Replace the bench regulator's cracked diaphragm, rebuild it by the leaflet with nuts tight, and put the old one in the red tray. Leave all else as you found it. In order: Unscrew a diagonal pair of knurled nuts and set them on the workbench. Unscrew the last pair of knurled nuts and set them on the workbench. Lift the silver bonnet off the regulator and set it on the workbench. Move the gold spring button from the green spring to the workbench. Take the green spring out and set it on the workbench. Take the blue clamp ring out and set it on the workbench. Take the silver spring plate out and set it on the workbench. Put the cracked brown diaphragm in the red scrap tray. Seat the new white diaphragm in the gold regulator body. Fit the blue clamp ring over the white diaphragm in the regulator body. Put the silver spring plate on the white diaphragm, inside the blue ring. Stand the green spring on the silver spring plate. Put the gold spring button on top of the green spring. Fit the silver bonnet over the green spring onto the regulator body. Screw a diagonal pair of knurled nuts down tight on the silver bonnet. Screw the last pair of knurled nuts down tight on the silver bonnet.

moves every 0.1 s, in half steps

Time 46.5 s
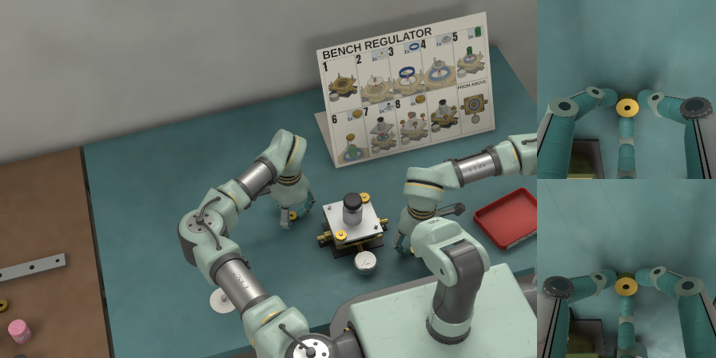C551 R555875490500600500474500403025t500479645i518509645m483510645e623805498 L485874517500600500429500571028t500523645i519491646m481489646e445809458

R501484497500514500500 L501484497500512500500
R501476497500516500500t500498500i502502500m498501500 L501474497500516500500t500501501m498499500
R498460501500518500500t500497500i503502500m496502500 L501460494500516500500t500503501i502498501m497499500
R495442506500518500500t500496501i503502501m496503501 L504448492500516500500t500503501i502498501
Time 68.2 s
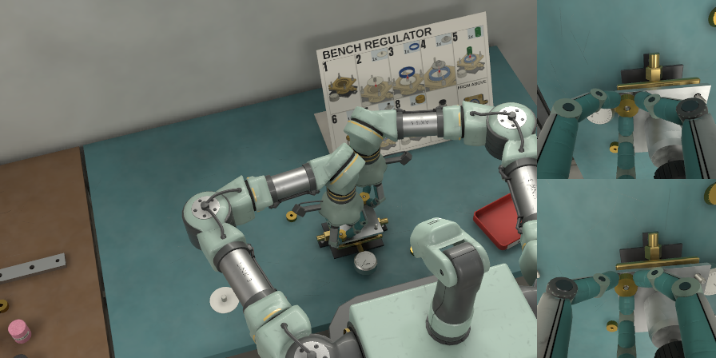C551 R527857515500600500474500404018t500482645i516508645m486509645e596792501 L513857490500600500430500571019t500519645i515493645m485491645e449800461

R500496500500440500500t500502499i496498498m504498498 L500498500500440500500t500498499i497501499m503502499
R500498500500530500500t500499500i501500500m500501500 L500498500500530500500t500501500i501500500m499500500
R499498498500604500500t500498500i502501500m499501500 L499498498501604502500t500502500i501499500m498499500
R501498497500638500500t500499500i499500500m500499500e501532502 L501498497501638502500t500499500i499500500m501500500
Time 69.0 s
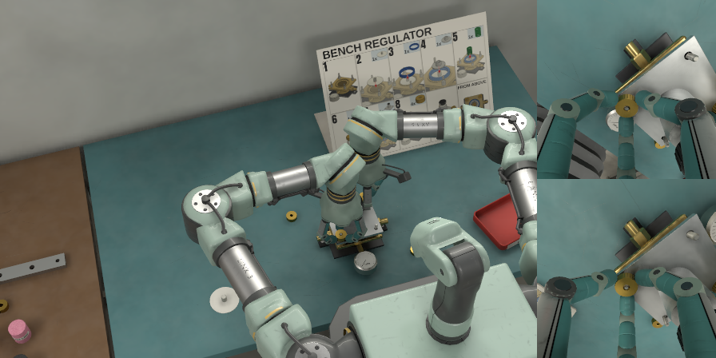C551 R527857515500600500417500444022t500480646i516509645m485510646e596795501 L512857490500600500494500600022t500520646i516491645m484490646e449795461

R502498499500396500500t500512494i484491491m516490491 L501498497500396500500t500491495i486508493m514509493
R502496499500362500500t500508497i488493494m512493494 L502498499500362500500t500493496i491505495m510506495
R502496499500352500500t500506497i491493495m510494495 L502496499502350499500i491503496
R502496499500364500500t500505498i492495496m508495496 L502496499500364500500t500496498i492502497m507505496
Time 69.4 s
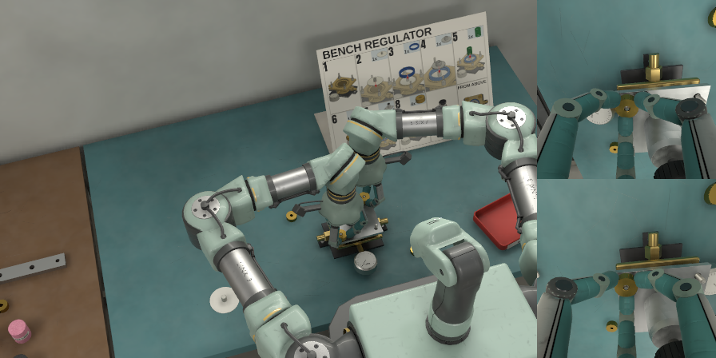C551 R527857515501600500474500404019t500482645i515509645m486509645e596792501 L513857490500600500430500571019t500518645i515493645m485490645e449800461

R502496499501440502500t500502499i497498499m503498499 L502498499500440500500t500499500i497501499m502502499
R502496499501530502500t500499500i501500500m500501500 L502498499500532500500t500501500i501500500m499500500e504498502
R502496499501604502500t500498500i501500500m499501500 L502498499500604500500t500502500i502499500m498499500
R502498499500638500500t500501499i499499499m501499499 L501498497500638500500t500499500i499500500m500501500
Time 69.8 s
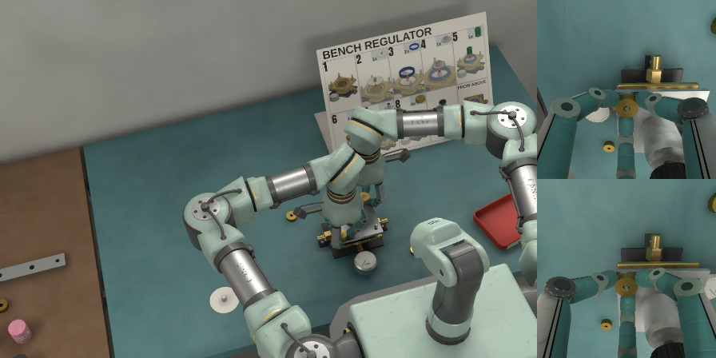C551 R527857515500600500463500407023t500480645i516510645m484511646e596791501 L513857490500600500439500579023t500520645i517492645m483490646e449801461

R502498499500648500500 L499496498500648500500t500499500m501500500
R501498497500636500500t500497502i502501501m498500501 L501496497500636500500t500499501i502497501m500501501
R501498497500560500500t500501500i495498498m504496498 L501496497500558500500t500498499i496502498m504503498
R501498497500470500500t500507498i488494495m511492495 L501498497500468500500t500493497i489506495m510506495
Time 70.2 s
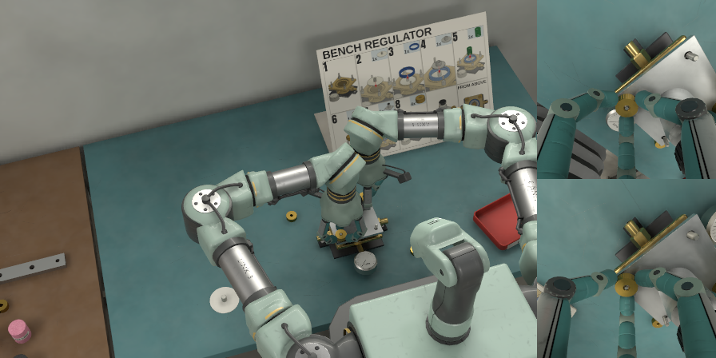C551 R527857515500600500417500444021t500481645i516509645m484510646e596795501 L513857490500600500493500600021t500519646i516491645m484491646e449795461

R502498499500396500500t500512495i484491492m516490491 L501498497500396500500t500490495i486508493m513508493
R502496499500364500500 L501498497502364499500t500493497i490504496m509506495
R502496499502362499500 L502496499500364500500
R502496499502376499500 L502498499500378500500t500493497i489504495m510507494
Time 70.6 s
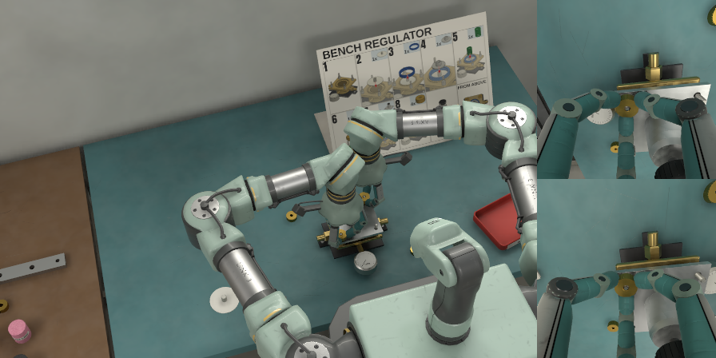C551 R527857515500600500471500404018t500482645i514509645m485508645e596791501 L512857490500600500432500573019t500518645i515493645m485491645e449800461

R500496500500414500500i488491493m515492492 L502498499500416500500t500491496i487505494m512508493
R500496500500452500500 L502498499501452502500t500493497i489504495m510507495
Lt500494498i491503496m508506496
hold
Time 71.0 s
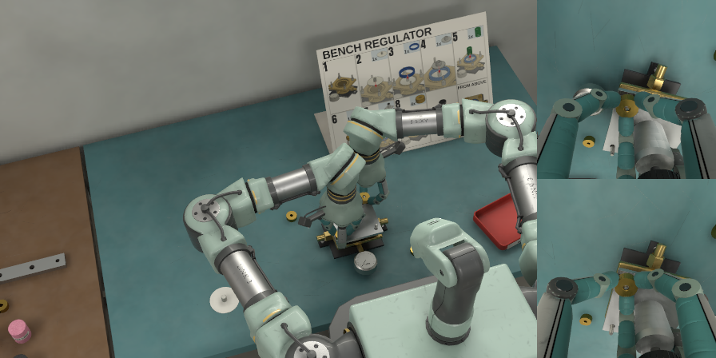C551 R527857515500600500500500400018t500482645i514509645m485508645e595789501 L513857490500600500414500550019t500518645i515493645m485491645e449802461

Li490502496
Lt500493497i489503495m509507495
R502496499500520500500t500504498i493495497m508496497 L499498498500520500500t500497499i495501498m505504498
R502496499500552500500t500499500i499500500m501500500e499520503 L499498498500552500500t500501500i500501500m501500500e498494501
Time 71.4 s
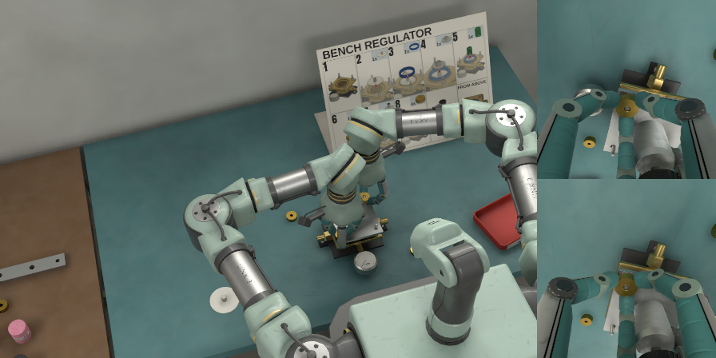C551 R527857515500600500495500400019t500482645i515509645m485509646e595789501 L513857490499600500416500554020t500518646i515492645m484491646e449802461

R502498499501592502500t500498500i501501500m499500500 L499498498500590500500t500502500i501500500m499499500
R502498499501622502500i501501500m498500500 L502498499500620500500t500502500i502500500m499499500
R502498499500640500500t500501500i499500499m500498499 L501498497500640500500t500499500i500501500m501500500
R501498497500648500500 L501496497500648500500
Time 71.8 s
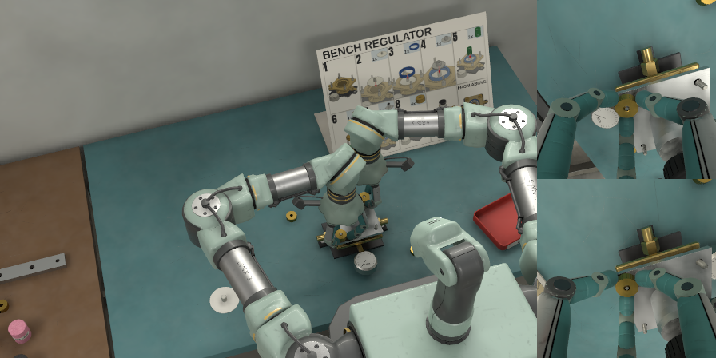C551 R527857515500600500436500423022t500481645i517510645m484510646e596793501 L513857490500600500465500594023t500520646i517491646m483490646e449798461

R501498497500600500500t500499501i499499500 L501496497500602500500t500501500i499499500m501500500
R499498498502512499500t500503499i493495497m508495497 L501498497500512500500t500496498i493503497m506504497
R501498497500428500500t500509496i487492493m514491493 L502498499500428500500t500490495i487506493m513508493
R502498499500376500500t500507497i490494495m511493495 L501498497500374500500t500492497i490505495m510506495
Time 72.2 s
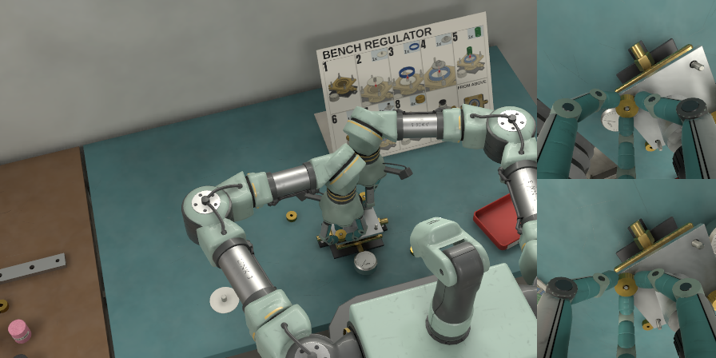C551 R527857515500600500430500428019t500482645i515509645m485508645e596795501 L512857490500600500473500596019t500518645i515493645m485491645e449796461

R502498499500356500500t500507497i489493494m511494494 L501496497500356500500
R502496499500350500500t500508496i488492493m513494493 L502496499500350500500i490504495m510507494
R502498499500398500500t500504498i494495497m507497497 L502496499500398500500t500497499i495502498m505504498
R502496499500486500500t500499500i500499500m500499500 L502498499500486500500t500500499i500499500m500501500
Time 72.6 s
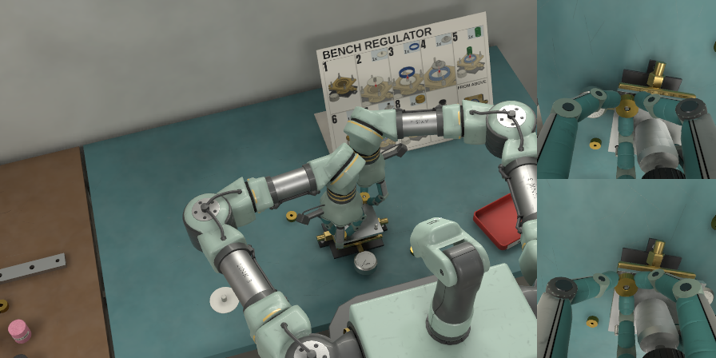C551 R527857515500600500493500400019t500482645i515510645m485509645e596790501 L513857490500600500417500556020t500519645i516493645m485490646e449802461

R502496499500572500500t500498500i502501500m499500500 L499498498500572500500t500502500i501499500m499499500e500488500
R502498499500624500500t500498500m499500500 L499498498500624500500i501499500m499499500
R502498499500644500500t500501500i499500500m501499500 L501498497500644500500t500499500i499501500m501500500
R501498497500650500500m501499499 L501496497500650500500t500498500
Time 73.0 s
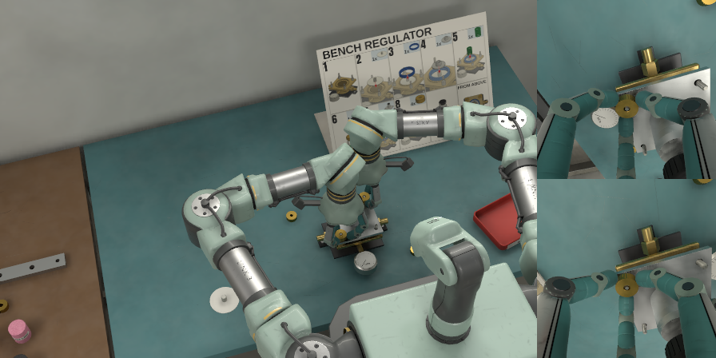C551 R527857515500600500437500423023t500481645i517510645m484509646e596793501 L513857490500600500465500594023t500520645i517491645m484490646e449798461

R501498497502602499500t500498501i500500501m501499500 L501496497500602500500t500502501i500499501m500501500
R502498499502514499500t500503499i494496497m508495497 L502498499500514500500t500497499i494502498m506504497
R502498499500428500500t500509496i488492493m514492493 L502498499500428500500t500491496i488506494m513507493
R502498499500376500500i487492493m514491492 L502498499502376499500t500492497i490505495m511506495
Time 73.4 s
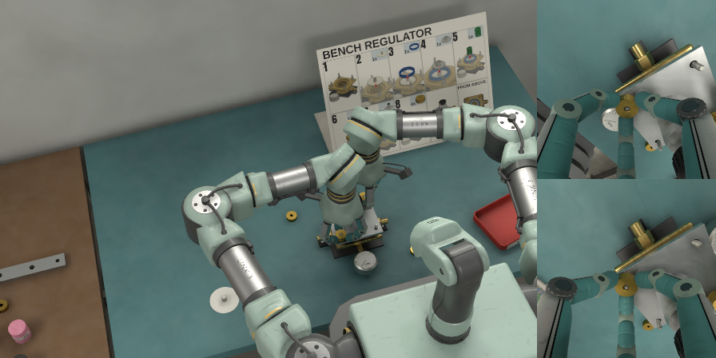C551 R527857515500600500430500429019t500482645i515510645m485508645e596794501 L512857490500600500473500596019t500518645i515493645m486490645e449796461

R502498499500356500500t500509495i487491492m515492491 L501496497502356499500t500494497m509507495
R502496499500348500500t500509496 L501496497500350500500t500494497i489504494m510508494
R502496499500396500500t500504498i494495496m508496496 L501496497500398500500t500497498i494502497m505504497
R502496499500484500500t500500501i500500501m500500501 L500498500500486500500t500499500i500500501m501500500
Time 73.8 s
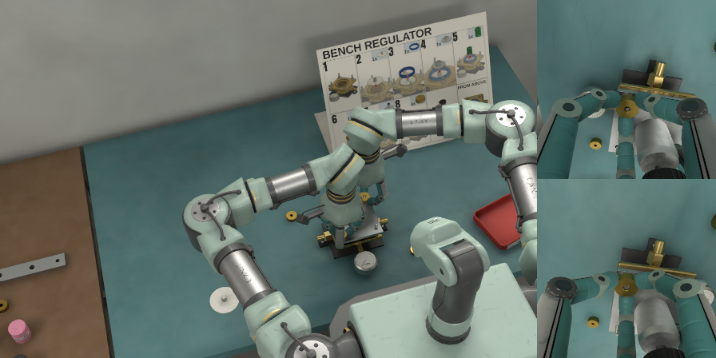C551 R527857515500600500492500400019t500482645i515510645m485508645e595790501 L513857490500600500417500556020t500519645i515493645m485490645e449802461

R502496499500570500500t500498500i502501500m499500500 L500498500500572500500t500501500i502499500m499499500
R502498499500622500500m499500500 L502498499500624500500t500502500m499499500
R502498499500642500500t500501499i499499499m501499499e501538502 L501498497500644500500t500499500i499501500m501500500e501468502
R502498499500650500500 L501496497500650500500i499501500
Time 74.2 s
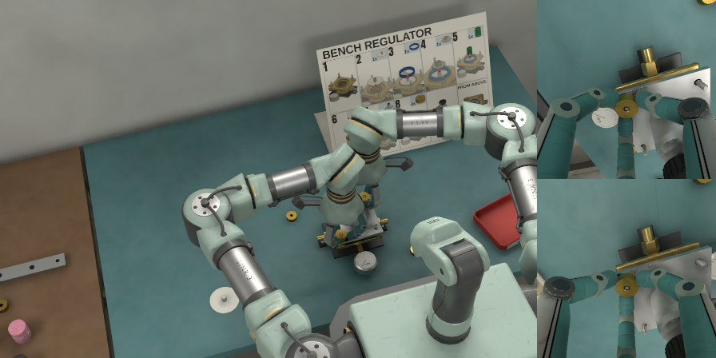C551 R527857515500600500437500423022t500481645i517511645m484509646e596792501 L513857490500600500465500594023t500519645i517492646m484489646e449798461

R501498497502602499500t500501500i497497499m504497498 L501496497500602500500t500503501i500498500m499501500
R501498497502514499500t500505498i491494496m511493495 L501496497500514500500t500498499i494502497m505505497
R501498497500428500500t500510496i486492493m516489491 L501498497500428500500t500492497i488506494m512508494
R502498499500376500500t500506498i492496496m509493495 L501498497500374500500t500490496i487507493m514508493
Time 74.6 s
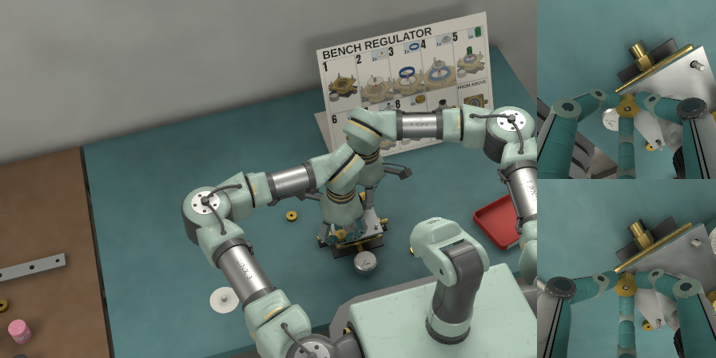C551 R527857515501600500430500428018t500482644i514509644m486508645e596795501 L512857490500600500473500596019t500519645i515493645m485491645e449796461

R502496499500354500500t500507497i492495495m511493494 L502498499501354502500t500494498i490504496m510506495
R502496499500348500500i491494495 L502498499501350502500t500494497i489503495m510507494
R502496499500398500500t500504499i495496498m506496497 Lt500497499i494502498m505504498
R502496499500486500500t500499500i500499500m500499500 L500498500500486500500t500501500i499500500m500501500
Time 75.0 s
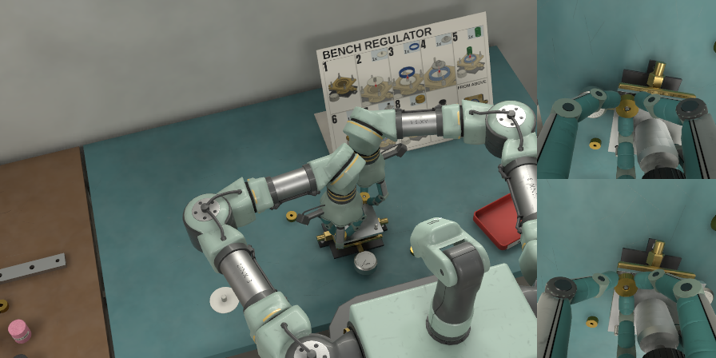C551 R527857515501600500493500400019t500482645i515510645m485509645e595790501 L513857490500600500417500555020t500519645i515493645m485490645e449802461

R502498499501572502500t500498500i501500500m499501500 L500498500500572500500t500502500i501500500m499499500
R502498499501624502500 L500498500500626500500i501499500m499499500
R502498499501644502500t500501499i498499499m502498499 L501498497500646500500t500499499i499501499m501500499
R502498499500650500500t500498502i503501502m498500501 L501498497500650500500t500498500
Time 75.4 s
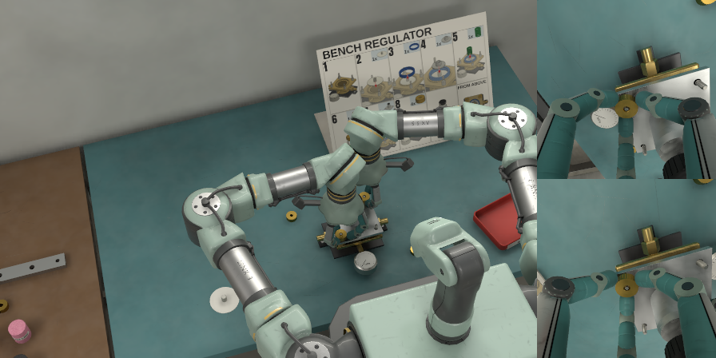C551 R527857515500600500437500423022t500480644i517509645m484510646e596793501 L513857490500600500465500594023t500520645i517491645m484490645e449797461

R501498497500602500500t500501500i496498499m505497498 L501496497500600500500t500503502i501499501m499500501
R501498497500514500500t500506498i489494495m511493494 L501496497500512500500t500499500i496502499m504503499
R501498497500428500500t500511495i484491492m516490491 L501498497500428500500t500493497i489505495m511507495e501528502
R502496499500376500500i486492492 L501498497500376500500t500487494i483509491m517510491
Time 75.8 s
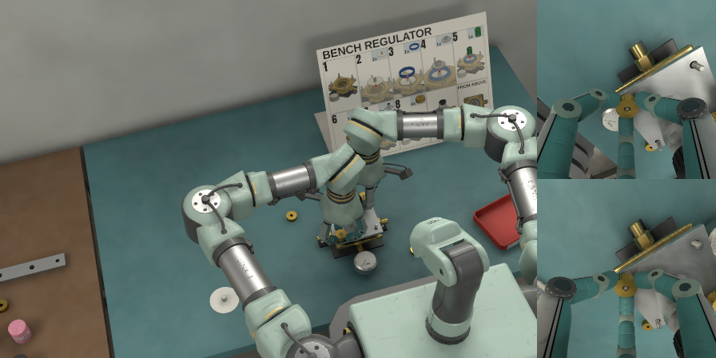C551 R527857515500600500430500428018t500482645i514509645m485508645e596794501 L512857490500600500473500596019t500518645i515493645m485490645e449795461

R502496499500356500500i488492493 L502498499500356500500t500491497i487506494m513508493
R502496499500350500500 L502496499500350500500t500492497i487505494m513509493
R502496499500398500500t500504498i494496497m508496496 L502496499500398500500t500496498i493502497m507505496
R501496502500486500500t500499500i499500500m500500501 L502498499500486500500t500500499i499500500m500501500
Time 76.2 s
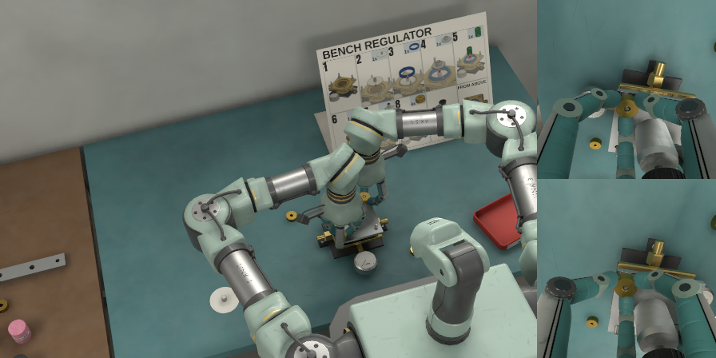C551 R527857515500600500493500400019t500481645i514509645m485508645e596790501 L513857490500600500417500556019t500518645i515493645m485490645e449802461

R500496500500572500500t500498500i501501500m499501500 L502498499500572500500t500502500i501499500m498500500
R500498500500624500500 L501498497500624500500m499500500
R502498499500644500500t500501500i498499499m501498499 L499498498500644500500t500499500i499501500m501500500
R502498499500650500500t500499502i503501501m498500501 L501498497500650500500i499501499
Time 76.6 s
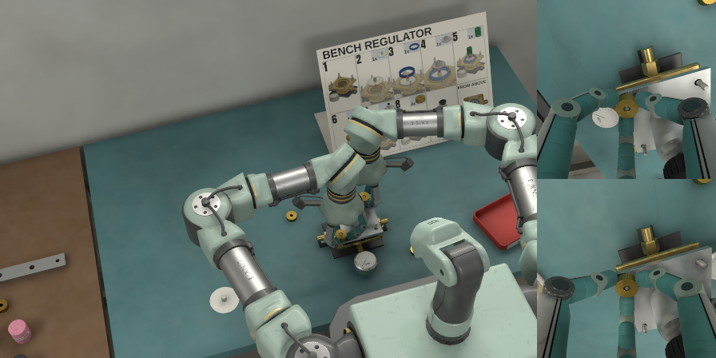C551 R527857515500600500436500423022t500480645i517510645m484510646e596792501 L513857490500600500465500594022t500520645i517492646m484490646e449797461

R501498497502602499500t500501500i496497498m504497498 L499496498500602500500t500501501i499499500m501501500
R501498497502514499500t500506497i488493494m511493494 L501496497500514500500t500497499i492503497m507505497
R501498497500428500500t500511495i484490491m516490491 L501498497500428500500t500491496i486507493m514508492
R502496499500376500500t500507497i488493494m513493494 L502498499502376499500t500493497i490505496m511506495e500544500
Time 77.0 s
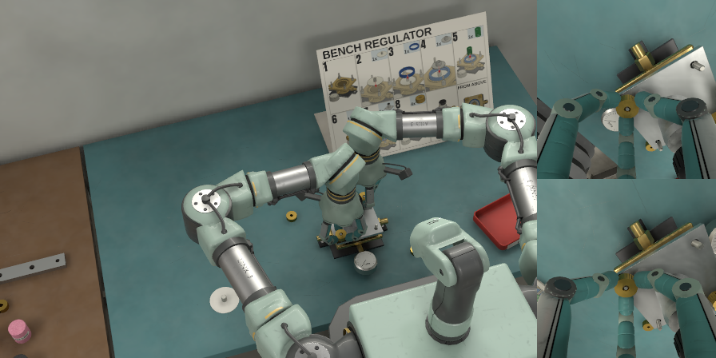C551 R527857515500600500430500429019t500482644i514509645m485508645e596793501 L512857490500600500473500596019t500518645i515493645m485491645e449795461

R502496499500354500500t500507497i488492494m514493493e494482499 L502496499502356499500i491504496
R502496499500348500500t500508496i487492493m515493492 L502496499500350500500t500494497i490504495m510507494
R502496499500396500500t500504498i493496496m508496496 L502498499500398500500t500497499i495502498m505504498
R502496499500486500500t500500501i500500499m500499500 L502498499500486500500t500501500i499500500m500501500
